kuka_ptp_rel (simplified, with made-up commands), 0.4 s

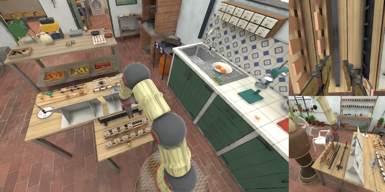R joints -3 33 29 91 -9 28 -73, 597 13 173, -1 -7 -100, 99 -12 0, 26. Torso joints 416. Base. Camera 49 157 1103, 57 -30 -77, -46 -89 0

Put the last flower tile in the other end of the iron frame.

PTP_REL {A1 -2.82, A2 -7.24, A3 6.87, A4 5.84, A5 33.71, A6 -5.70, A7 -28.55}
